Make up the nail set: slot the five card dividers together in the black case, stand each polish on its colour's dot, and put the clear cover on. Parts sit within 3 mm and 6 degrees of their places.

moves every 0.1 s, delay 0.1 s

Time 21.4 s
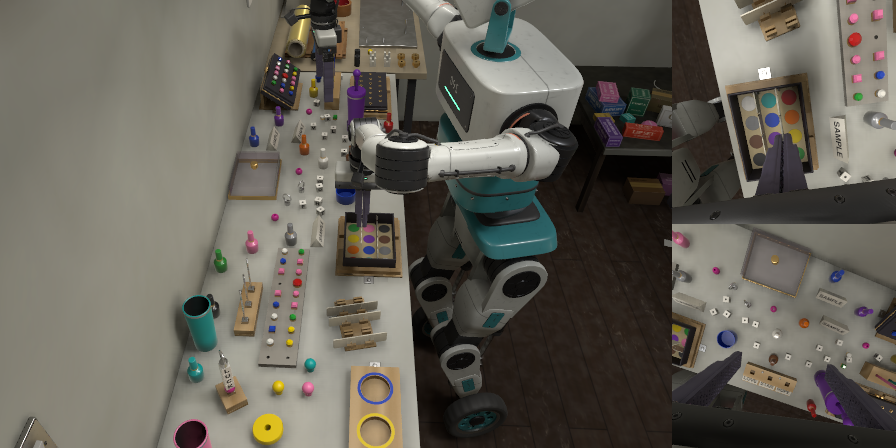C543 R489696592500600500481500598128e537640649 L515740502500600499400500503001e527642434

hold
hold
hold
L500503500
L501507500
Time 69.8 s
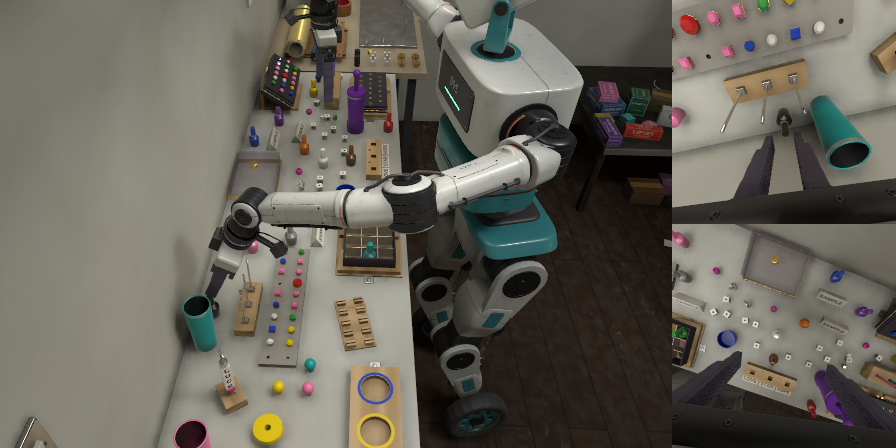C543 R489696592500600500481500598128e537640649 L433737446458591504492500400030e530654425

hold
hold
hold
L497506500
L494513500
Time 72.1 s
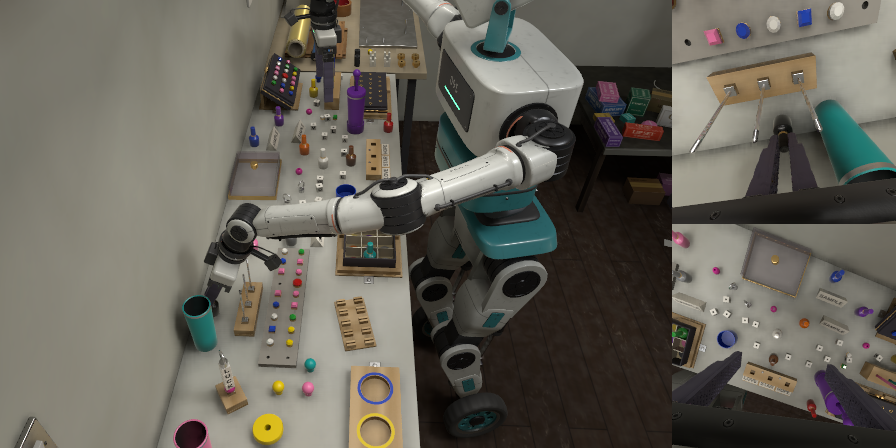C543 R489696591500600500481500598128e537640649 L428743446458591503493500400014e527660430

L503462506500506500500
L509456514500508500500
L515456524500510499500
L521464533500511499500
L525474541500511500500
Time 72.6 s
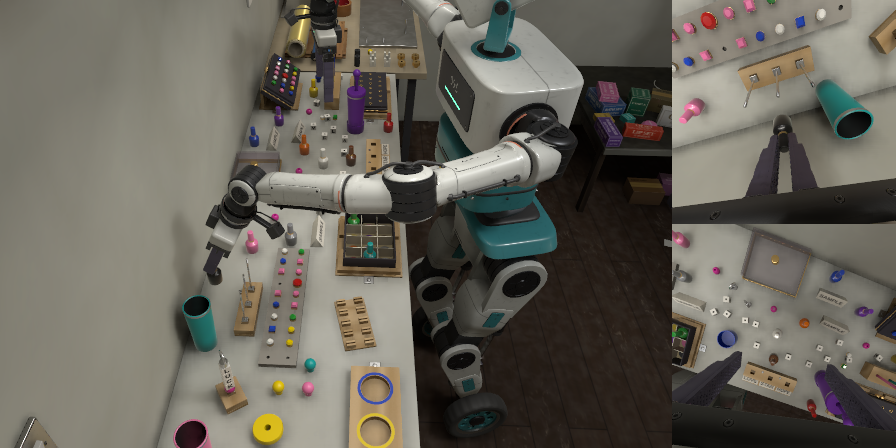C543 R489696592500600500481500598128e537640649 L434721457459591510477500403014e531646424

L528484546500511500500
L530491547500511499500e503484501
L532496547501511499500
L533499547501511499500
L536500545501511500500
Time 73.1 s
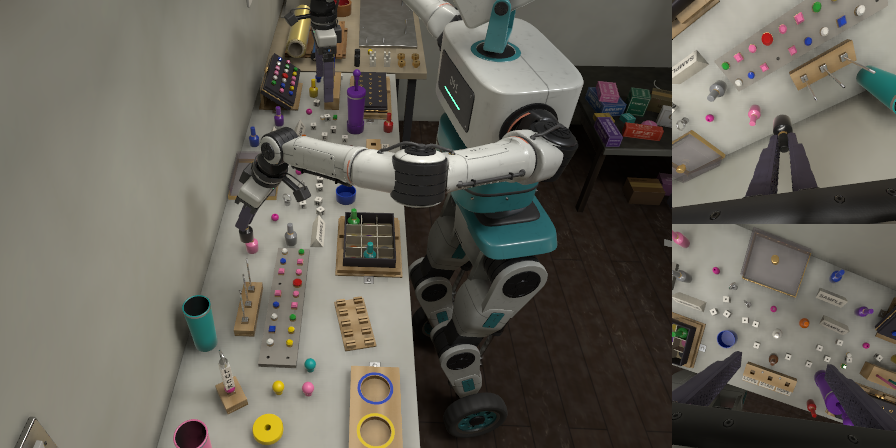C543 R489696592500600500481500598128e537640649 L450716482462591518458500409014e533639424

L539500542500511500500
L543499537500510499500
L546500534500510499500
L549500529500511500500e504489500
L551500525501511500500e506489497
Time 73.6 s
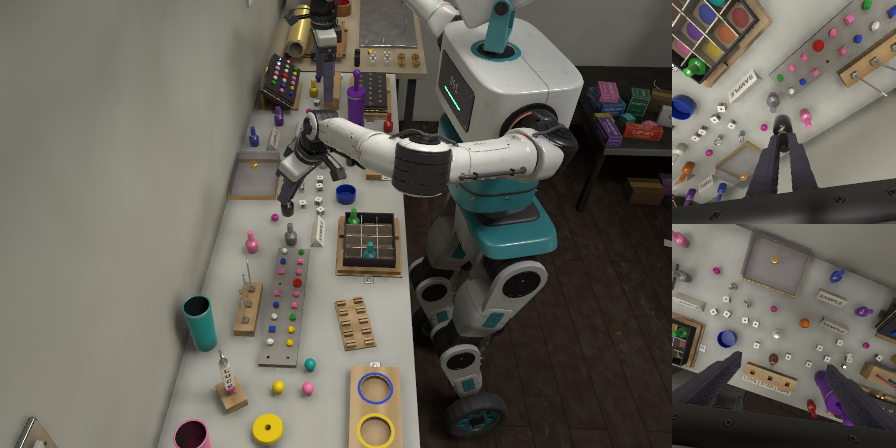C543 R489696592500600500481500598128e537641649 L474716503465591525440499420014e534633425

L553500520501511499500e506492495
L554500516500511499500e506493495
L555500512500511499500e506494496
L556501510500511499500e506494495
L556502509500511499500e504495497
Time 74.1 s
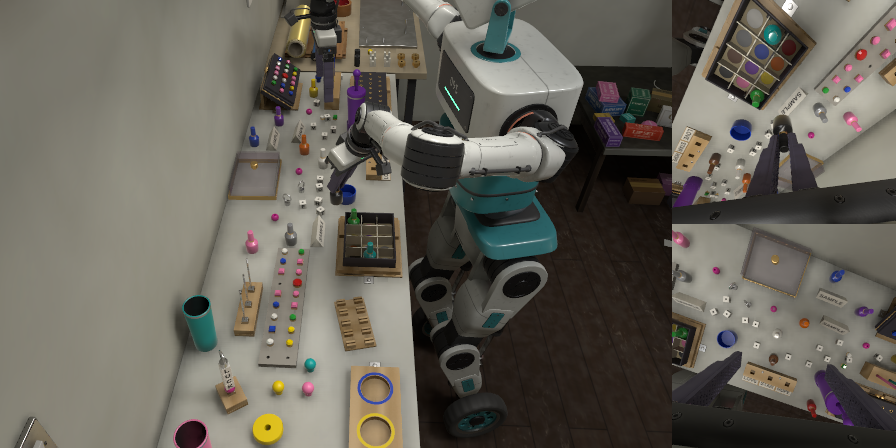C543 R489696592500600500481500598128e537641649 L501717512471591531426500432014e537630422

L555506509500511499500e500499501
L549515508500510499500e495505504
L540523507500509499500e490513507
L527527505500508499500e488519506
L515528502500506500500e490521504
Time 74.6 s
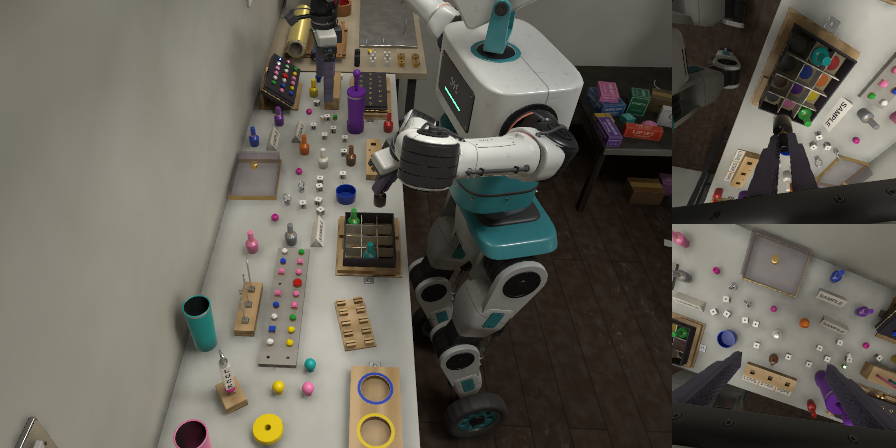C543 R489696592500600500481500598128e537641649 L527724516478591536415500447014e536631424

L507523501500504500500e493518502
L503517500e495514501
L500509500500501500500e497507501
hold
hold
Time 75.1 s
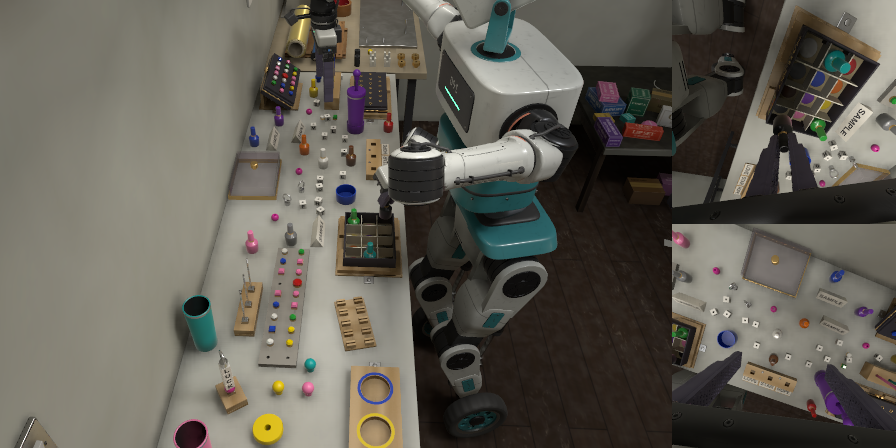C543 R489696591500600500481500598128e537640649 L530733517480591537412500452014e532640425

hold
L500504500
L500510499
L500514499
L500515500
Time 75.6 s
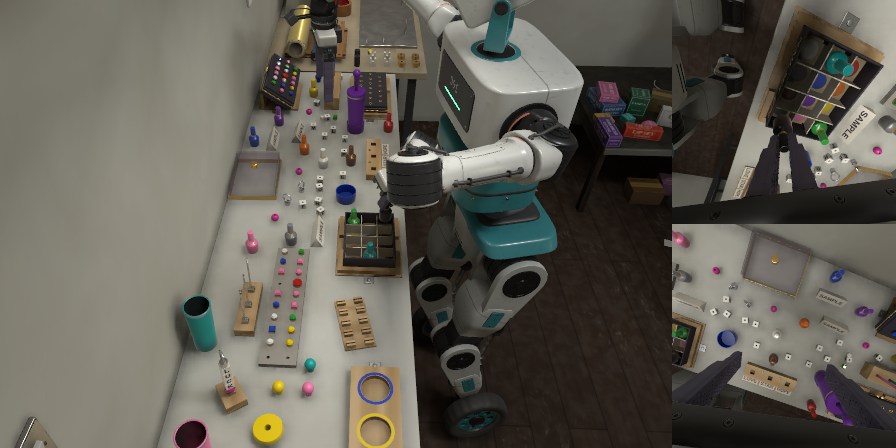C543 R489696592500600500481500598128e537640649 L530736517480591537412500452014e531642425

L500516500
L500516500e497511503
L500513500e498509502
L500509500500500500511e499508500
L500505500
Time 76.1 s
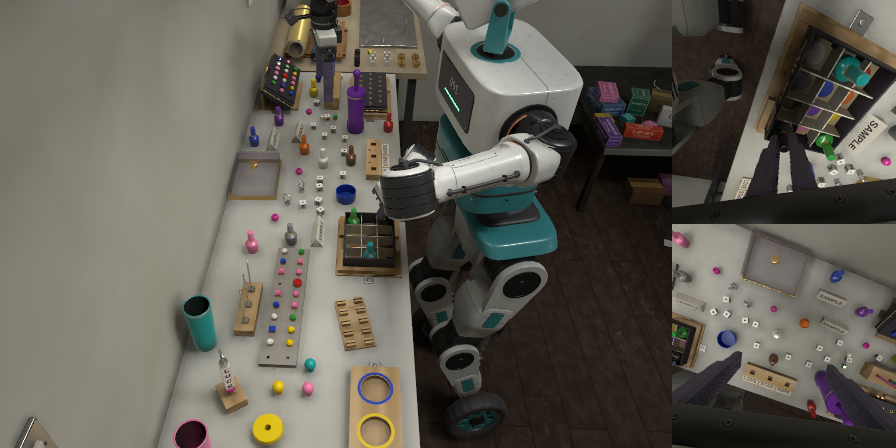C543 R489696592500600500481500598128e537641649 L530744517480591537412500452014e530649426

hold
L500500500
hold
hold
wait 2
L500490500
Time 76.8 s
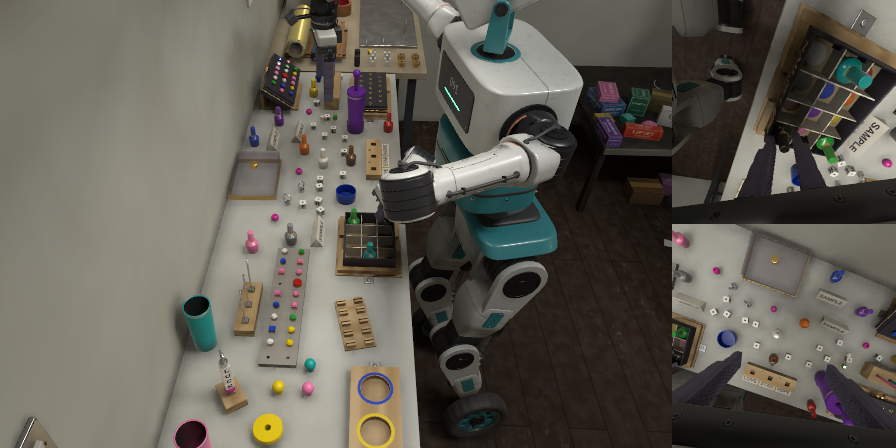C543 R489696592500600500481500598128e537641649 L530745517480591537412500452025e530650426

L497479499500499500500
L486475496499497499500e506472498
L472477494498494499500e506469500
L460486492498493498500e506477499
L453496490498493498505e503489501
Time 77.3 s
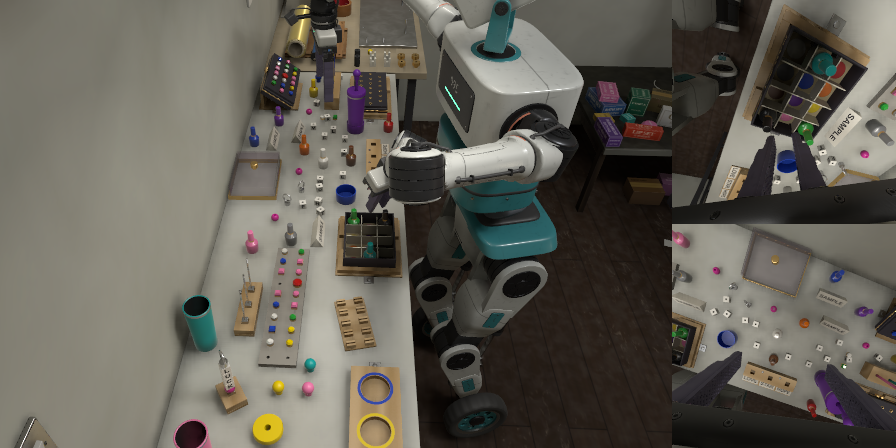C543 R489696592500600500481500598128e537640649 L521734515479592534415500447025e532639425

L449500489497492499500e500495502
L450500488497492499500e498498505
L450500489498492498500e497501505
L450500489498492499500
L450500489498492499500
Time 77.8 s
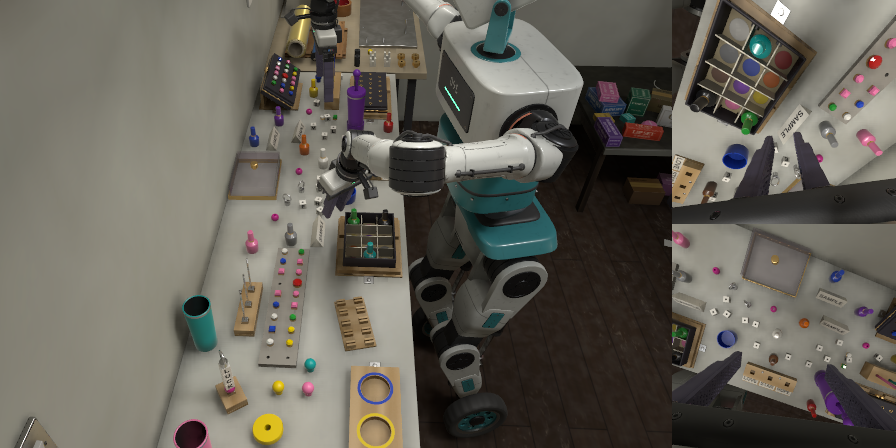C543 R489696592500600500481500598128e537641649 L494734508478594527424501435030e532636427

L450500488498492499500
L450500488498492498500
L450501489497492498500
L450500489497492499500
L452500489498492499500
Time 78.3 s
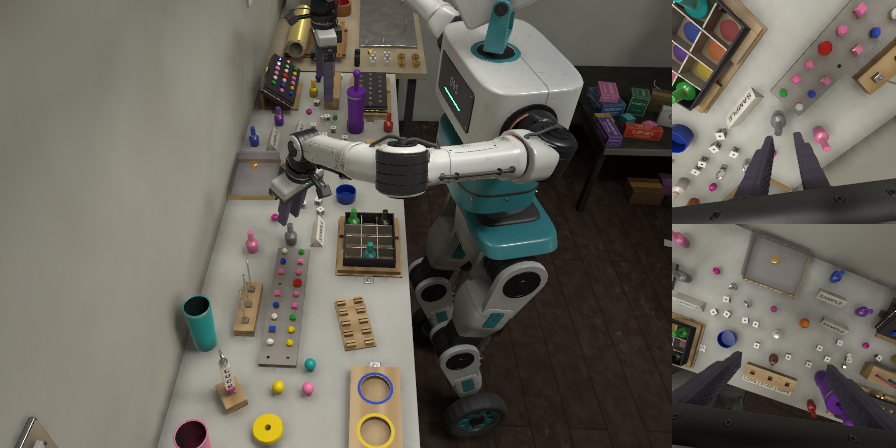C543 R489696592500600500481500598128e537641649 L464734501479596519436501423030e526644436

L457502490499493499500
L464505492499494500500
L475508494498495500500
L485510496
L492507498499498501500
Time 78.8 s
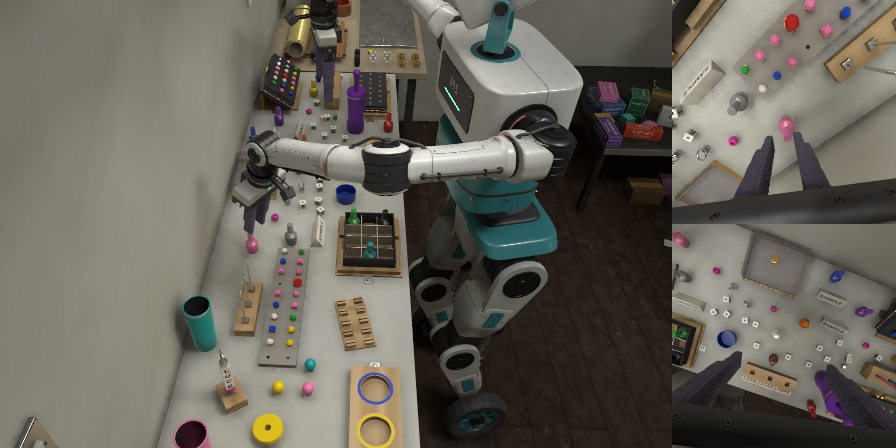C543 R489696592500600500481500598128e537641649 L448737497480597515443501418030e522651445

L497502499500499501500
hold
hold
L499506501
L497513502
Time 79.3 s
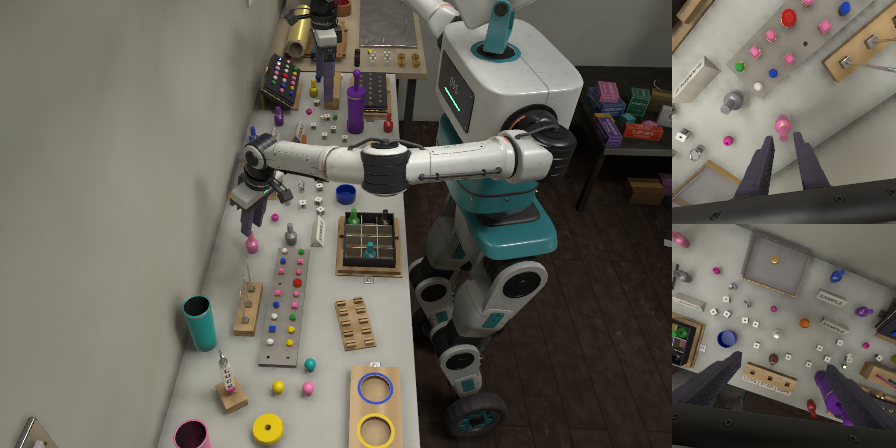C543 R489696592500600500481500598128e537641649 L447738496479597515444500417030e522653447

L497516503
L497516503
L497514502
L498510502
L499505501
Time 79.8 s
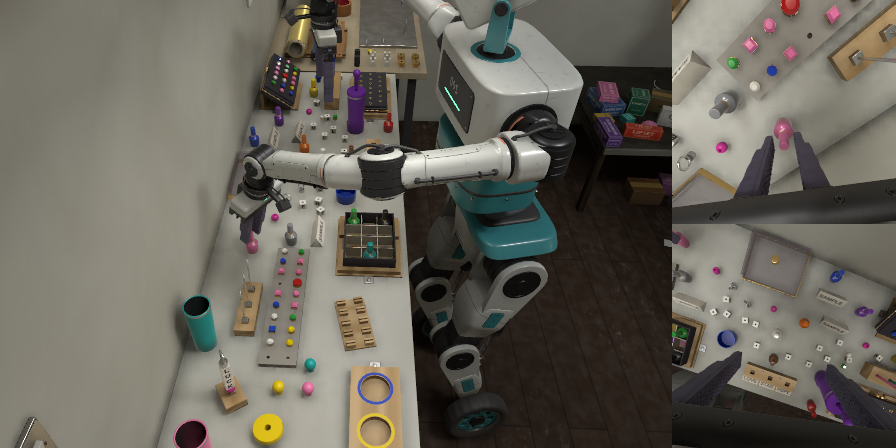C543 R489696592500600500481500598128e537641649 L445747498479597515444500417030e521659451

hold
hold
L500500500500500500470
hold
hold
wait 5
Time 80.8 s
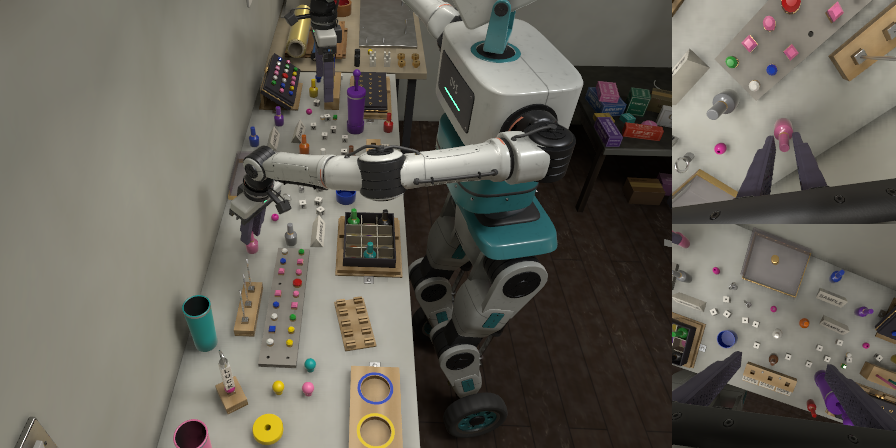C543 R489696592500600500481500598128e537641649 L445747498479597515444500417016e521659451

hold
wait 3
L500492500
L500483500
L502474500500503500500
L506468501500506500500e501478492
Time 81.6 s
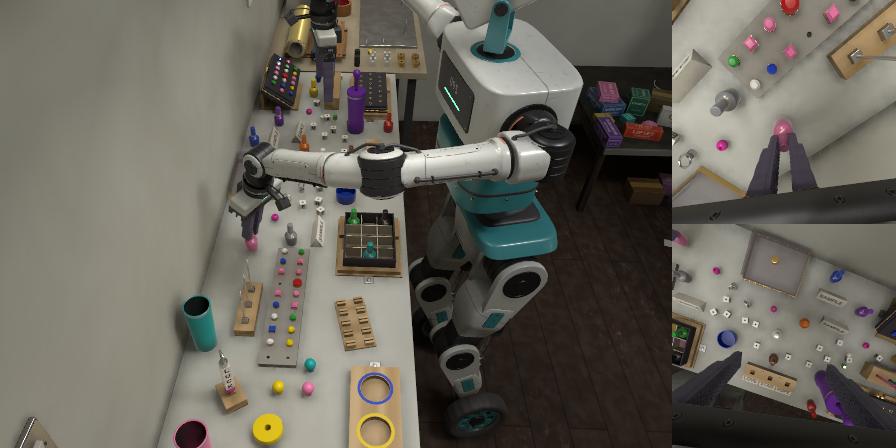C543 R489696592500600500481500598128e537641649 L445744498478597515444500417014e521657450

L516464504500509500500
L529465507500511499500
L539473509500512499500
L546483511500512499500
L550491512500512499500
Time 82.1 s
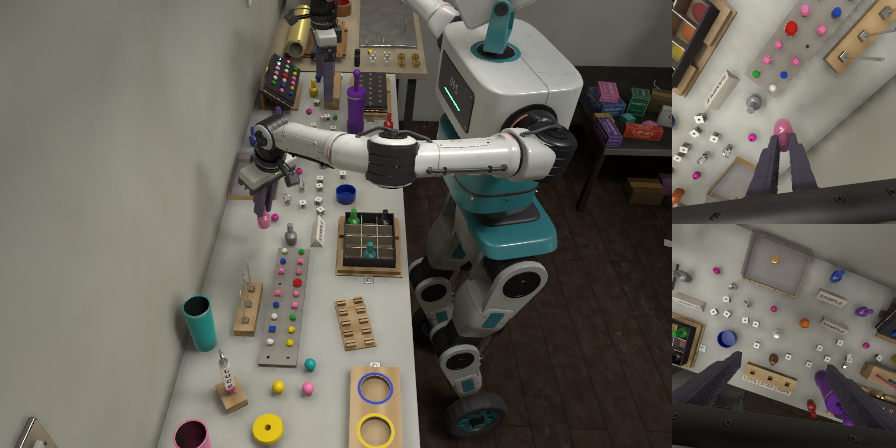C543 R489696591500600500481500598128e537641649 L459726501481597518429500429014e525641438

L551496512500512499500
L551500512500513499500
L551501512500513499500e508489488
L551500512500512499500e507489491
L551500511500512499500e506491493
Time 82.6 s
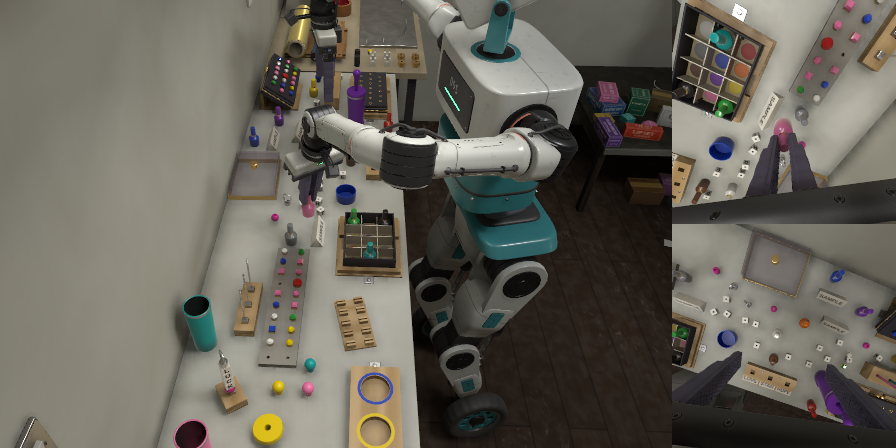C543 R489696591500600500481500598128e537641649 L487724509486597522415500448014e530635431

L551500512500512499500e505491494
L550501511500512500500
L545503511500511499500
L539507509501510499500
L529513507501509499500
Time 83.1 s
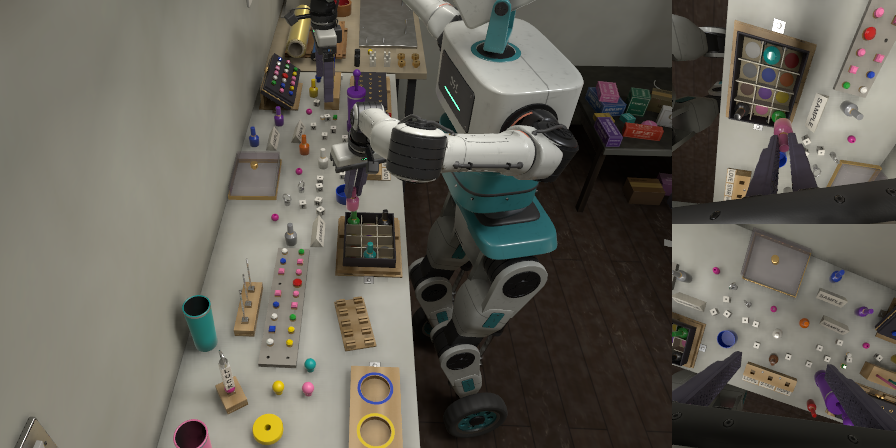C543 R489696592500600500481500598128e537641649 L513725515491597524405500468014e531632430

L519518504500507499500
L509518502500504500500
L503515501500502500500
L500508500
hold
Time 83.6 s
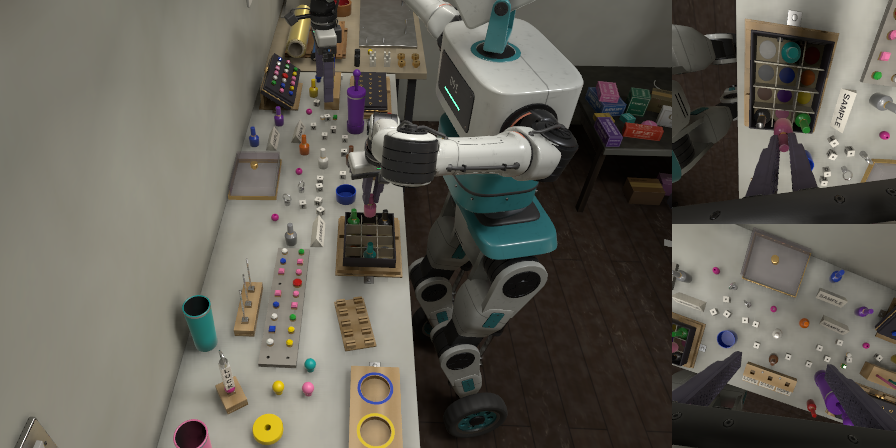C543 R489696592500600500481500598128e537641649 L520733517494597525403500476014e529636432

hold
hold
L500505500e499499503
L500510500
L500513500
L500516500
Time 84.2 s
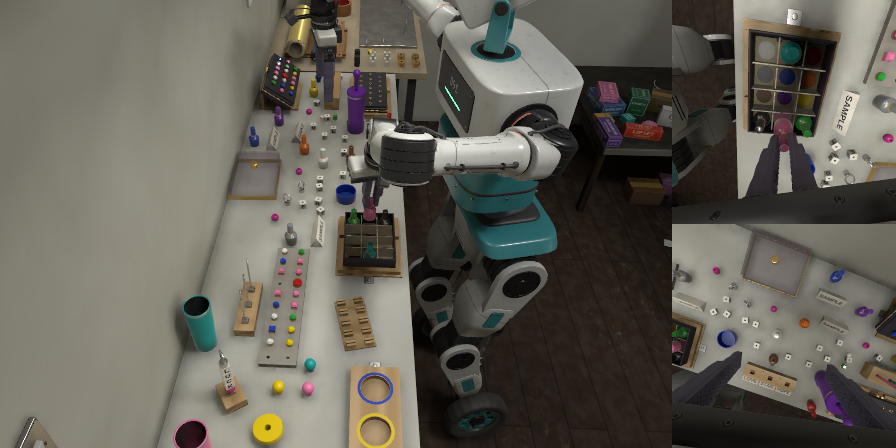C543 R489696592500600500481500598128e537641649 L520736517494597525403500476014e529637433

L500516500
L500515500
L500513500
L500510500500500500511
hold
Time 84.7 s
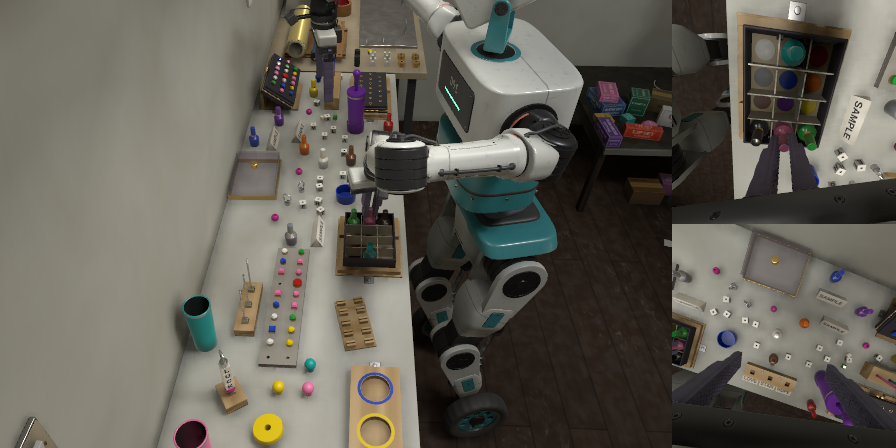C543 R489696592500600500481500598128e537641649 L520744517494597525403500477014e527642434

L500501500
hold
hold
hold
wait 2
L500490500
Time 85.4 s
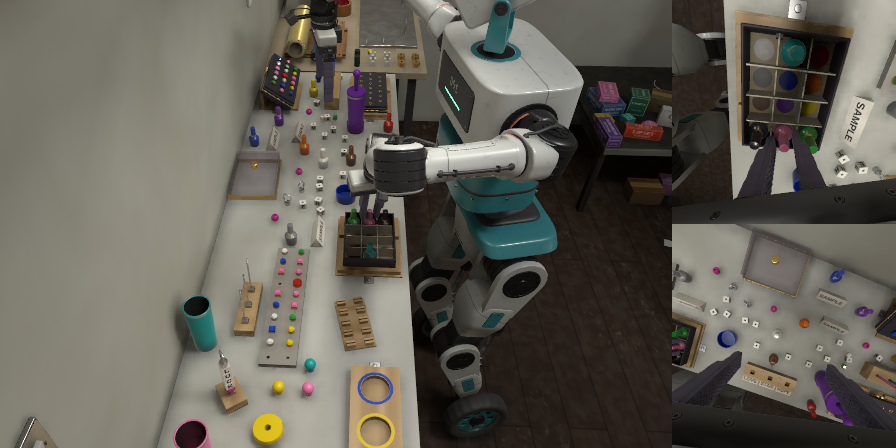C543 R489696592500600500481500598128e537641649 L520745517494597525403500477025e526643434

L497479499499499500500
L484476496497497499500
L471479494495496499505
L459487492494495498500e499492508
L453495490494495498500
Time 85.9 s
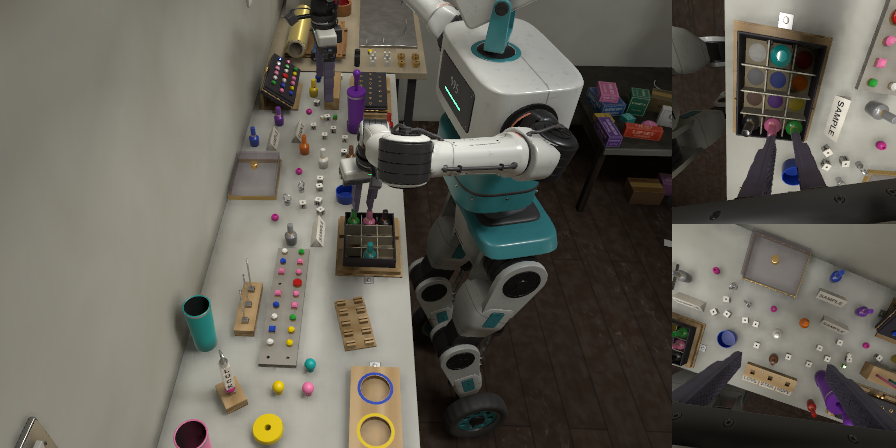C543 R489696591500600500481500598128e537641649 L513736515494598521404500473025e528638434

L450499489493494498500
L450501489493494498500
L450501489494495498500
L451501489494495499500
L457502490494495499500
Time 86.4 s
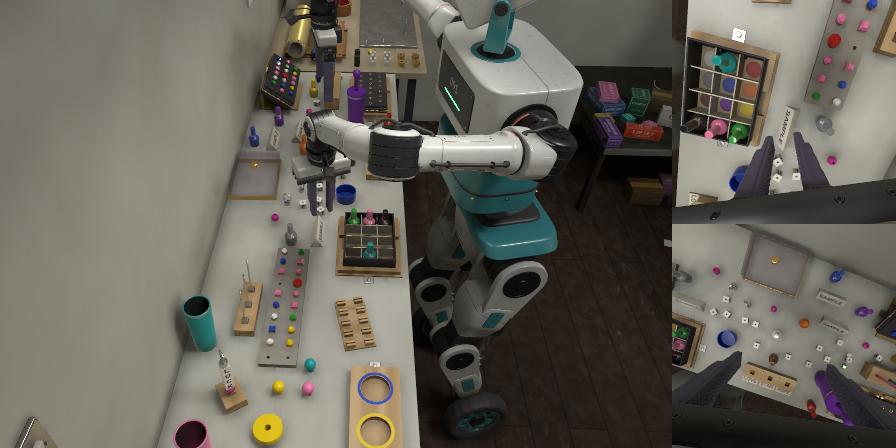C543 R489696592500600500481500598128e537641649 L484735508498600508407501462030e523643445

L464505493495495499500
L474509495496496500500
L485511496497498500500
L493507498
hold
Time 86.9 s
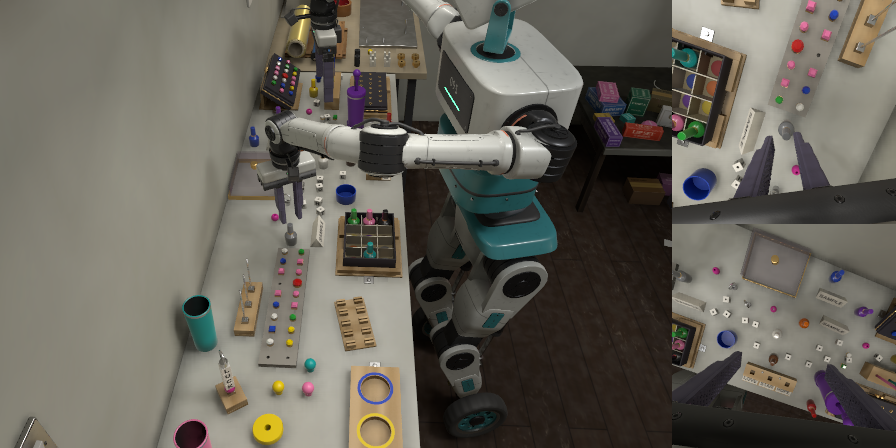C543 R489696592500600500481500598128e537641649 L470739505501600500410501456030e520649455

hold
hold
L500506499
L500512500
L500515500
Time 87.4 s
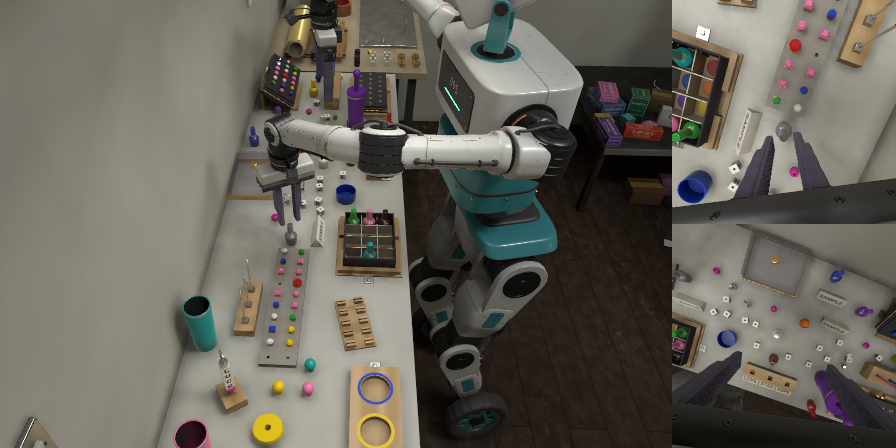C543 R489696592500600500481500598128e537641649 L470740505500600500410500456030e520649454

L500515500
L500513500
L500509500
L500505500
hold
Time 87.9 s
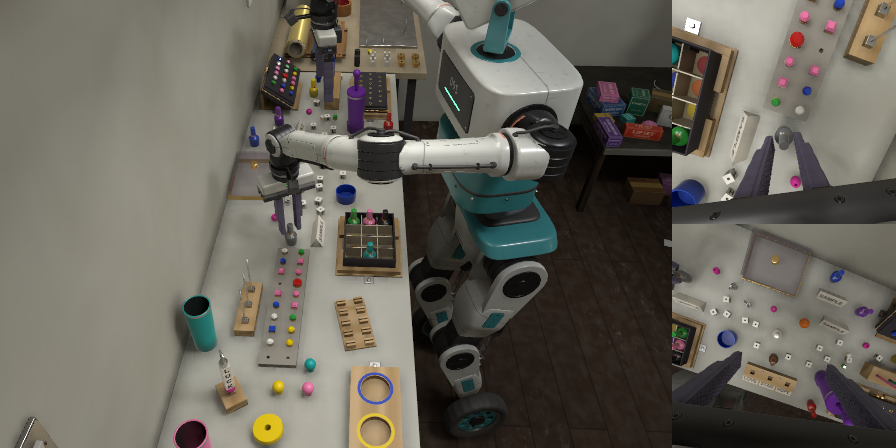C543 R489696592500600500481500598128e537641649 L470747505501600500410500456030e520654455

hold
L500499500500499500470
hold
hold
hold
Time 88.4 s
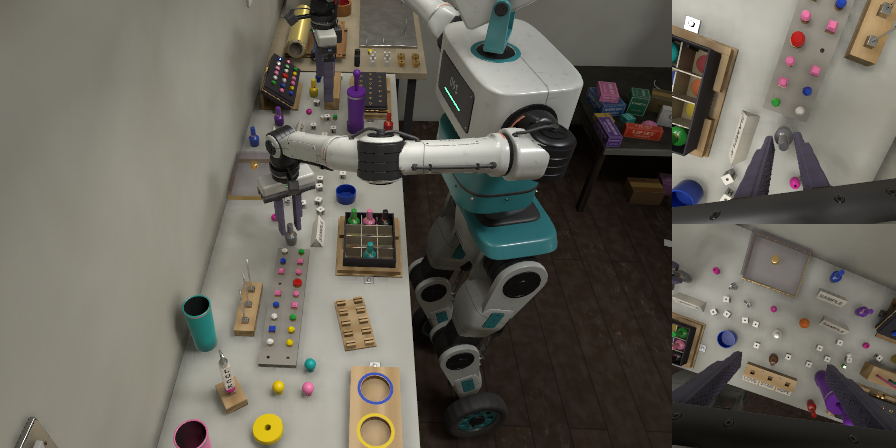C543 R489696592500600500481500598128e537641649 L470747505500600500410500456015e520654455

hold
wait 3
L500492500
L500482500
L503471500500502500500
L508464498500503500500e504474489
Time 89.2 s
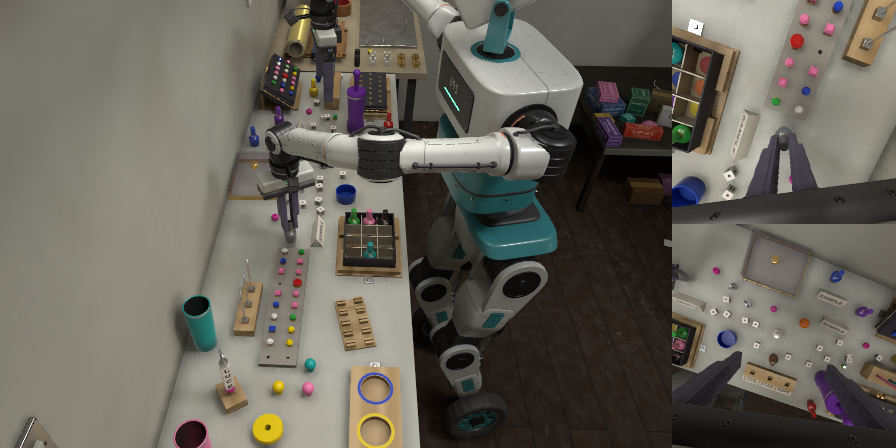C543 R489696592500600500481500598128e537641649 L470742505500600500410500456014e520649454

L521462496500504500500e507468481
L535466494500504500500e510467475
L545476493500504499500
L551486491500504499500
L554494491500505499500
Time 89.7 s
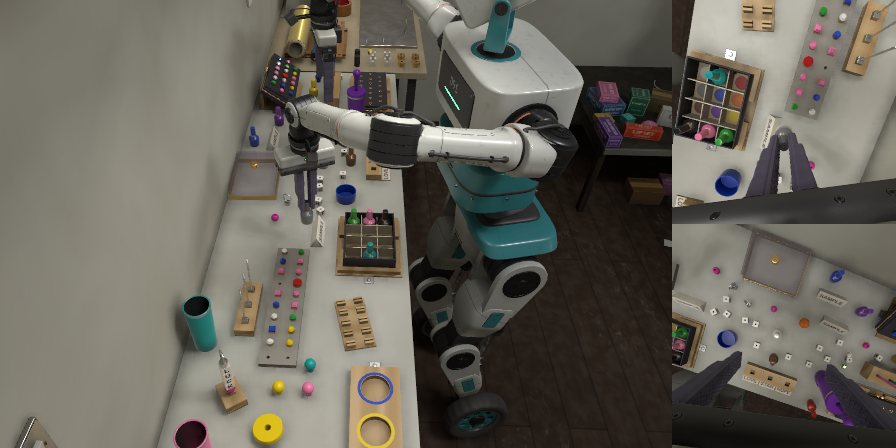C543 R489696592500600500481500598128e537641649 L486725502499600500407499463014e527633440

L555498491500505499500
L555500491499505499500
L554501491499504498500e511489485
L551503491500504498500e510490488
L545506492500504499500
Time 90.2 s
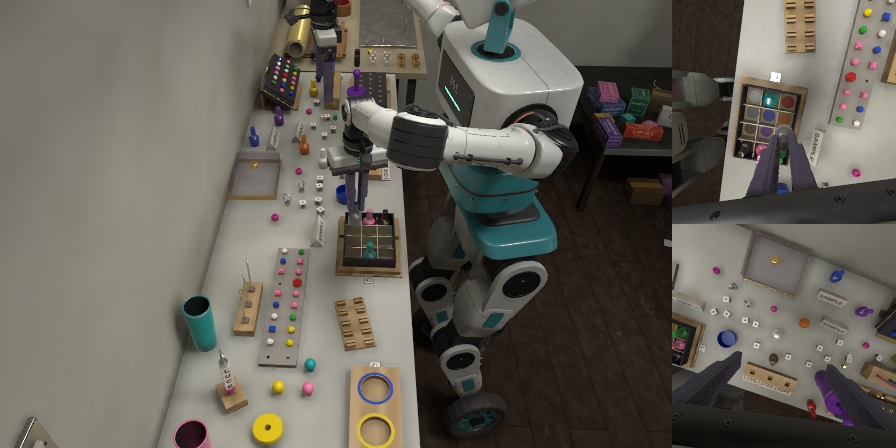C543 R489696592500600500481500598128e537641649 L516724498499600500404499471014e534626430

L534513495500503499500
L522519497500502499500
L511519498500502499500
L504515499
L501509500
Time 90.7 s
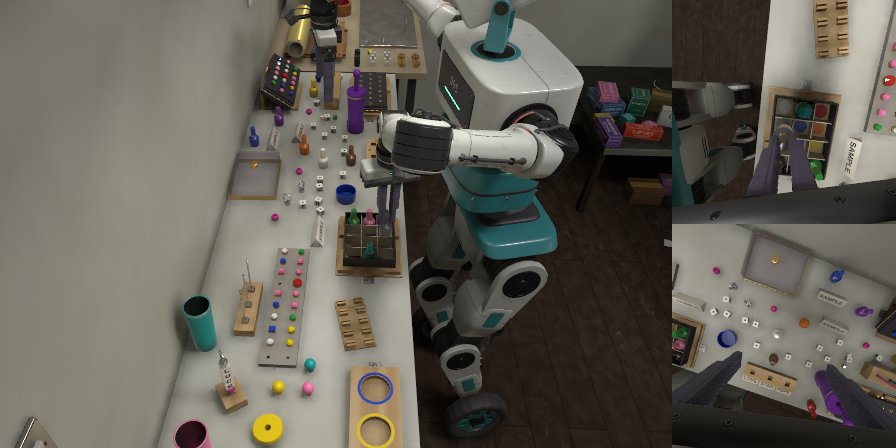C543 R489696592500600500481500598128e537640649 L529731496500600500403500476014e533628430

hold
hold
hold
L500504500
L500510500
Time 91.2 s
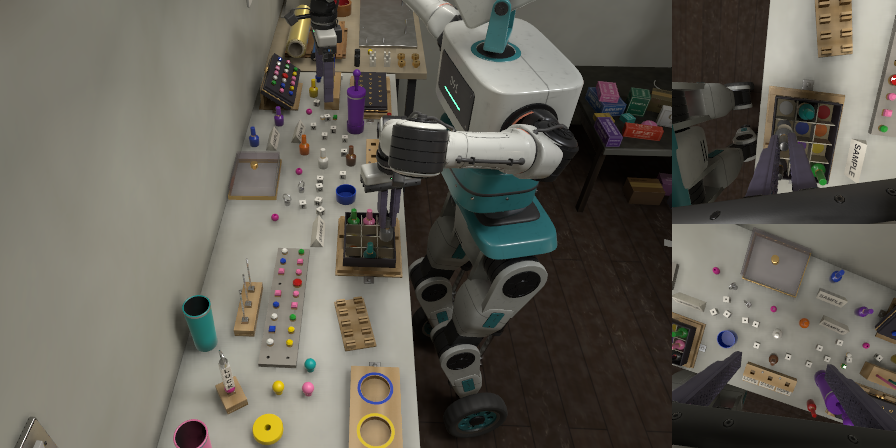C543 R489696592500600500481500598128e537640649 L530734496500600500403500476014e532630430

L500514500
L500516500500500501500
L500516501
L500515500e496505506
L500513500e497504504
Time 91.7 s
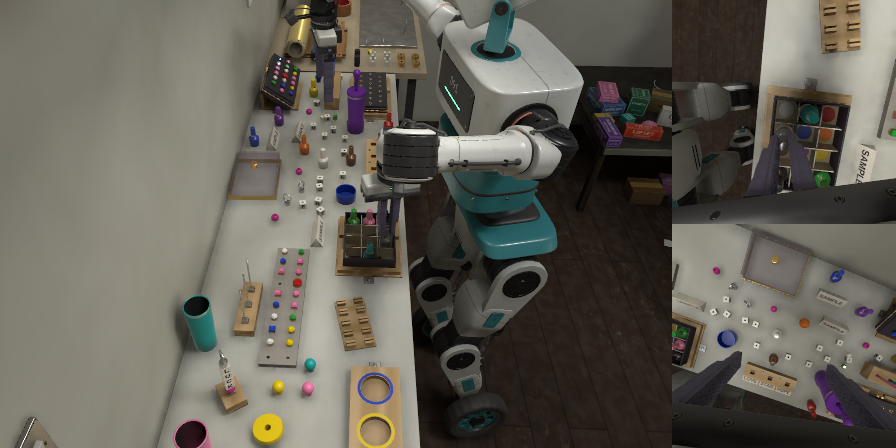C543 R489696592500600500481500598128e537641649 L530742496500600500403500476014e529635433

L500509500500500500511
L500505500
hold
hold
hold
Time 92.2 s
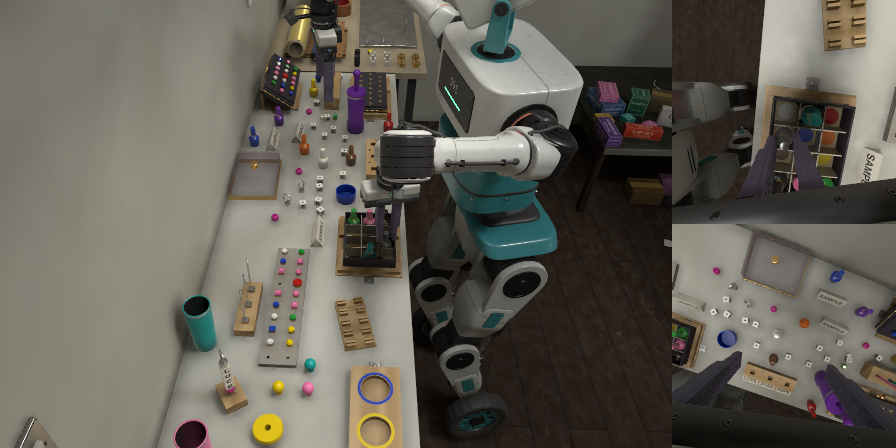C543 R489696592500600500481500598128e537641649 L530745496500600500403500476025e529636433

hold
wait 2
R508502508500506498460 L500488500
R518505516500512497460 L500477497
R528508525500518495460 L502475482
R534509531500523493500 L505479465
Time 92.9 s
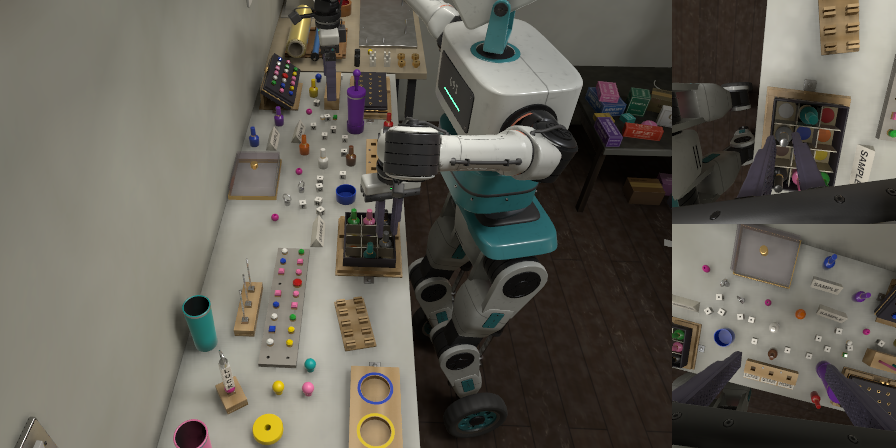C543 R495697596503600500494500600126e540643651 L530739494500600500403500476025e530633432

R538510534499526492460 L507487453
R540510535499527492460 L507494447
R540511535498527492460 L508497447e547513447
R539512534498527492460 L508498446e555528446
R538515534497527493472e551528500 L508498445e563535451
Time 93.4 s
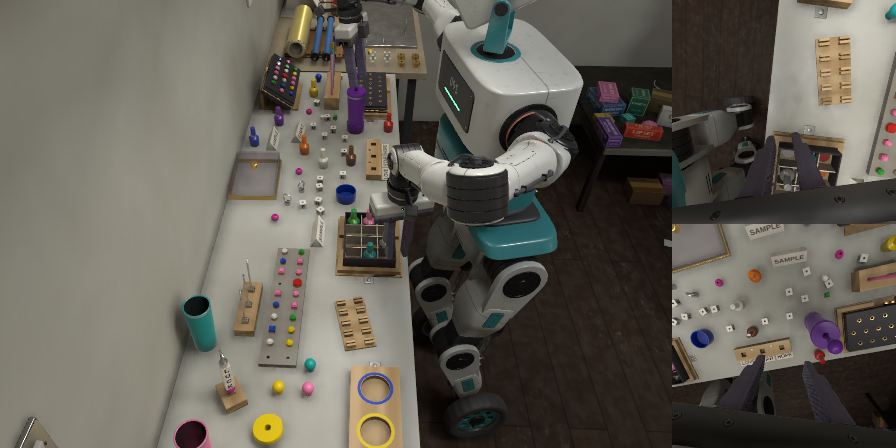C543 R515703616515598492543501590047e562659659 L534733468500600501403500476025e552632406

R537518533496527493500e556518497 L508498445e567534461
R535524531495527493500e556506493 L508498445e568530473
R530530527495527494500e554495491 L507498444
R525537522495527495500e546484490 L507497444
R519541518495526496500e538482490 L507497444
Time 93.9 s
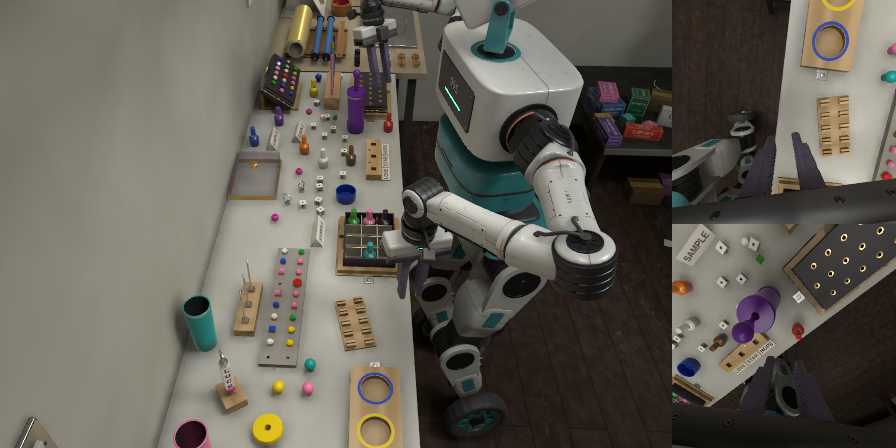C543 R533717632518595473582501557030e592667657 L539732438499600501403500476025e589649387

R512541512495523497500e525489492 L508498445
R506537507496520498500e516497494 L507498447
R502529503497516499500e511505495 L506498455
R500521501498511500500e506504497 L504498465499500499500
R500511500499505500500e502501499 L502499480
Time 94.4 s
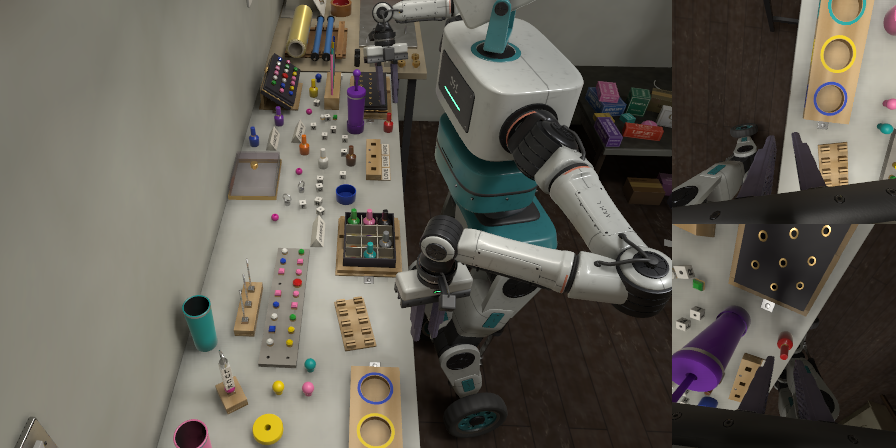C543 R538737637509591459598500521030e605663654 L544730410500600501403500477025e616661389

R500503500500502500500e502501499
hold
hold
R500507497
R501513494
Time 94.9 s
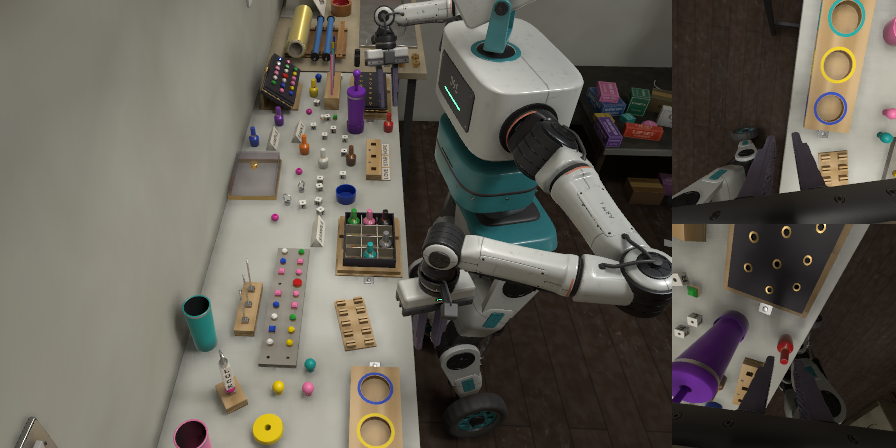C543 R538739637508591458598500519030e606663653 L544730409500600500403500476025e617661389

R501516493
R502516493
R501514495
R501510496
R500505498
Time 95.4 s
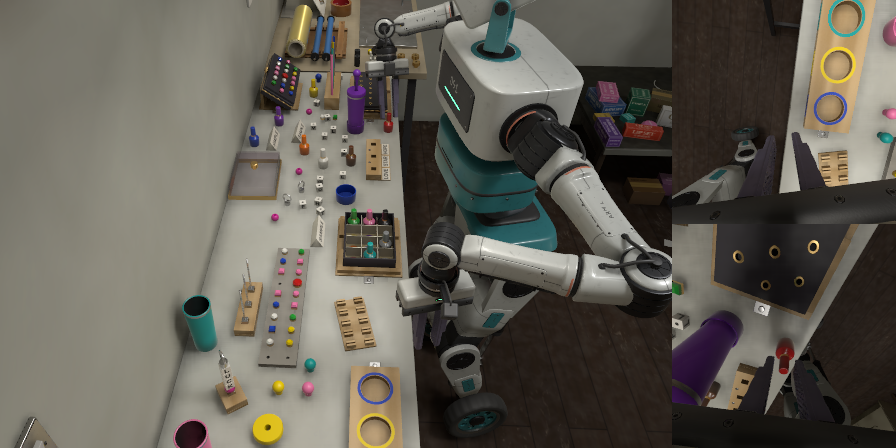C543 R539746634508591459598500519030e605663654 L544730409500600500403500476025e616661389

hold
R500500500
R500500500500500500470
hold
hold
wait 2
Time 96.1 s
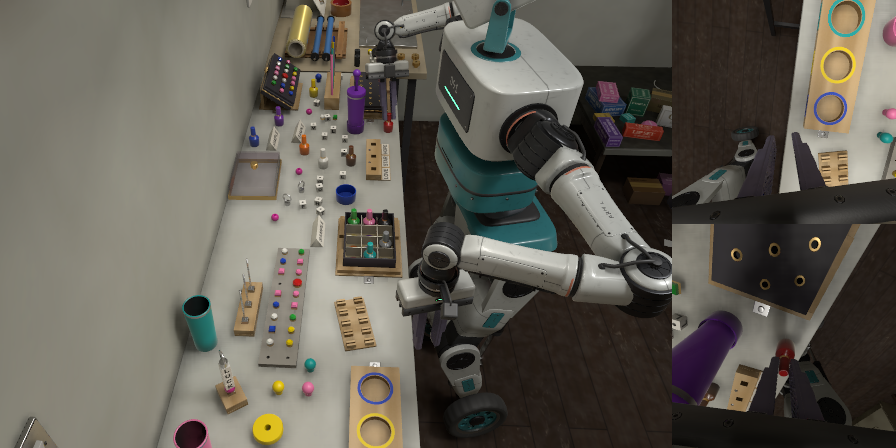C543 R539747633508591459598500519014e605663654 L544730409500600500403500476025e616661389

hold
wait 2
R500491500e501502499
R500482500e504501498
R500472497500499500500e505497498
R499464494500498500500e502496499
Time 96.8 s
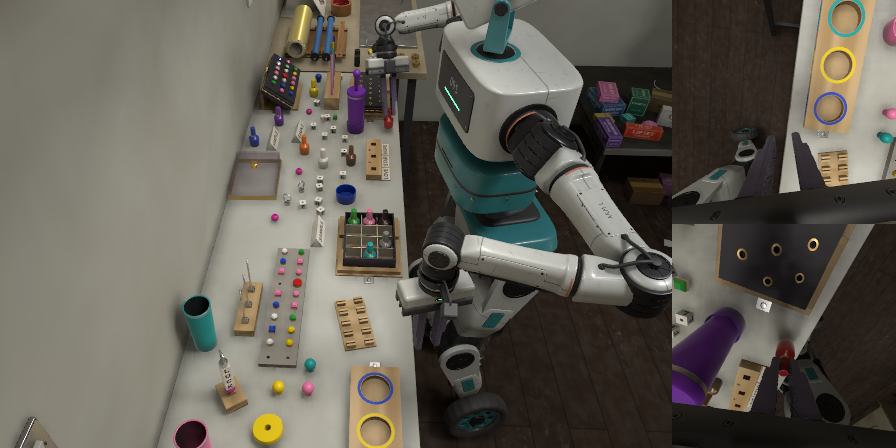C543 R539740633508591459598500519014e607663653 L544730409500600500403500476025e616661389

R496460484499497500500e501497500
R494460472499497500500e497497502
R492467461500497499500e491498505
R490477453499497499500
R488486449499497500500
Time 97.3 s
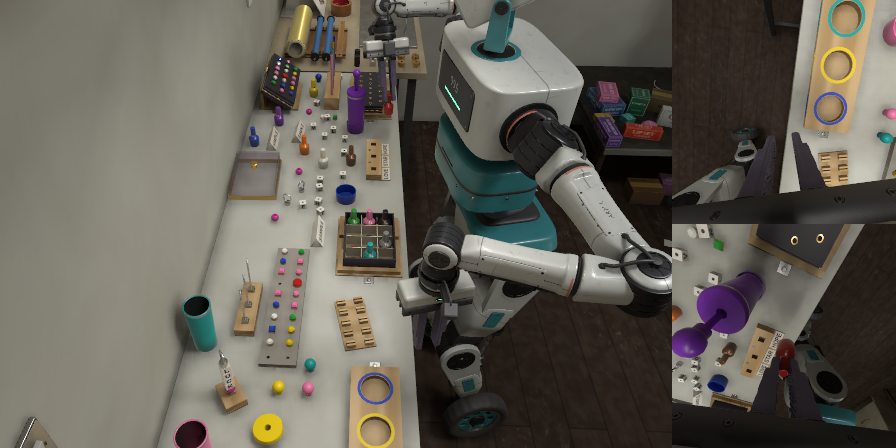C543 R536721616511591460597499525014e603662655 L544730409500600500403500476025e616661389

R488492447499497500500
R489496446499498500500e466500511
R488499446499498500500
R488500446499497500500
R488500446499497500500
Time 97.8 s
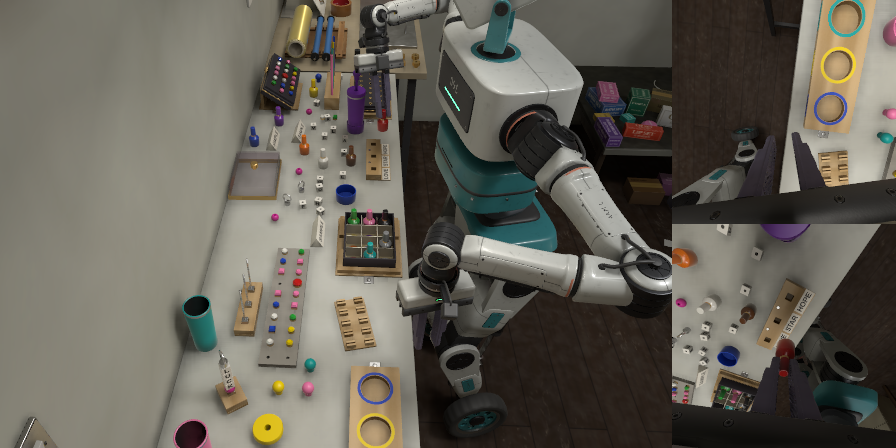C543 R531719590513591461596499529014e586660659 L544730409500600500403500476025e616662389

R488500446499498501500
R487500446498498501500
R487500447499497501500
R487500446499497500500
R487500446499498500500e433490470
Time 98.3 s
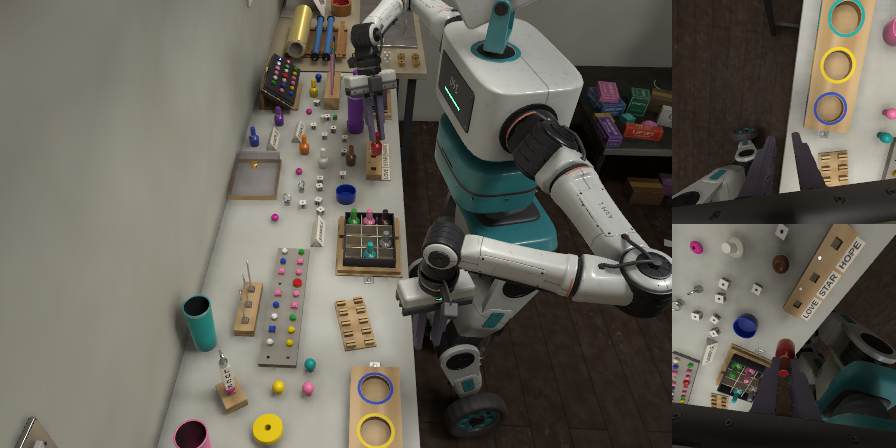C543 R525719560515591461594499535014e550655656 L544730409500600500403500476025e616661389

R487500446499498501500e437488462
R487500446499498501500
R487500446499497500500
R486500446499497500500
R486500445499498501500
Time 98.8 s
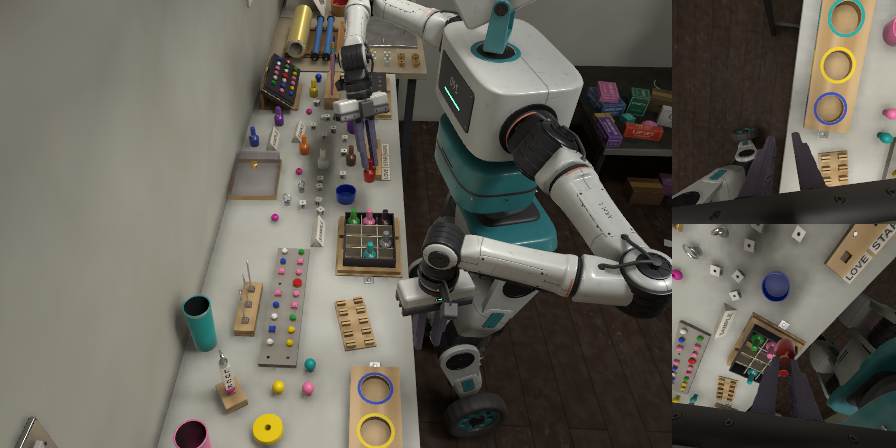C543 R520719531518591462592499540014e517651634 L544730409500600500403500476025e616662389

R486500445499498501500
R487500446499498501500e474496448
R487501446499497501500
R486503447499497501500
R487511452499498500500
